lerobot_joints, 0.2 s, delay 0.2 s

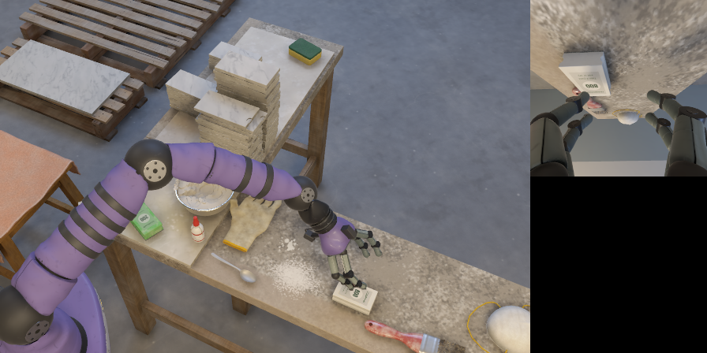R joints -29 59 -37 75 -11 28 -21, 775 -29 58, 48 -49 -73, 71 70 0, 80, tips 18 -48 147, 18 48 146, -18 48 146, -18 -48 147. Torso joints 405. Camera 353 -619 1245, 19 60 -78, 95 -31 -1
{"j1.pos": -29.2, "j2.pos": 58.9, "j3.pos": -37.1, "j4.pos": 74.9, "j5.pos": -11.1, "j6.pos": 28.4, "j7.pos": -21.0, "grip.pos": 64, "thumb_x.pos": 18.4, "thumb_y.pos": -48.3, "thumb_z.pos": 146.7, "index_x.pos": 18.4, "index_y.pos": 48.1, "index_z.pos": 146.5, "middle_x.pos": -18.4, "middle_y.pos": 48.1, "middle_z.pos": 146.5, "ring_x.pos": -18.4, "ring_y.pos": -48.0, "ring_z.pos": 146.6, "t1.pos": 405.5}

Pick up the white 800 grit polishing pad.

{"j1.pos": -30.1, "j2.pos": 54.8, "j3.pos": -38.5, "j4.pos": 85.6, "j5.pos": -12.7, "j6.pos": 20.7, "j7.pos": -21.8, "grip.pos": 64, "thumb_x.pos": 18.4, "thumb_y.pos": -48.5, "thumb_z.pos": 146.7, "index_x.pos": 18.4, "index_y.pos": 48.4, "index_z.pos": 146.5, "middle_x.pos": -18.4, "middle_y.pos": 48.4, "middle_z.pos": 146.5, "ring_x.pos": -18.4, "ring_y.pos": -47.9, "ring_z.pos": 146.5, "t1.pos": 405.5}
